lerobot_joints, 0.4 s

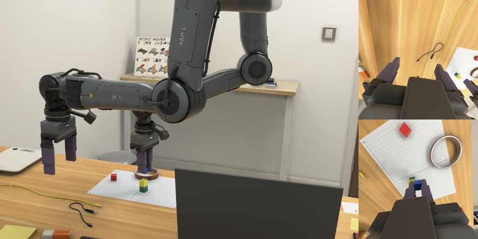R joints -13 0 -19 87 14 -74 20, 312 -137 74, 0 0 -100, -24 -97 0, 19. L joints 2 0 -13 90 3 -92 9, 434 162 181, 0 0 -100, 0 -100 0, 94. Torso joints 655. Base. Camera -206 1144 629, 29 -92 -27, -95 -31 2
{"right_j1.pos": -13.3, "right_j2.pos": 0.5, "right_j3.pos": -19.5, "right_j4.pos": 86.9, "right_j5.pos": 13.9, "right_j6.pos": -73.9, "right_j7.pos": 19.8, "right_grip.pos": 20, "left_j1.pos": 1.6, "left_j2.pos": -0.3, "left_j3.pos": -12.8, "left_j4.pos": 90.2, "left_j5.pos": 3.5, "left_j6.pos": -91.8, "left_j7.pos": 9.3, "left_grip.pos": 100, "t1.pos": 654.8, "forward.pos": 0.0, "left.pos": 0.0, "turn_left.pos": 0.0}

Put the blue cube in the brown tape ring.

{"right_j1.pos": -11.9, "right_j2.pos": -0.6, "right_j3.pos": -5.6, "right_j4.pos": 85.0, "right_j5.pos": 5.7, "right_j6.pos": -73.4, "right_j7.pos": 14.0, "right_grip.pos": 12, "left_j1.pos": 1.6, "left_j2.pos": -0.2, "left_j3.pos": -12.8, "left_j4.pos": 90.2, "left_j5.pos": 3.5, "left_j6.pos": -91.8, "left_j7.pos": 9.3, "left_grip.pos": 100, "t1.pos": 654.8, "forward.pos": -0.1, "left.pos": -0.1, "turn_left.pos": 0.0}
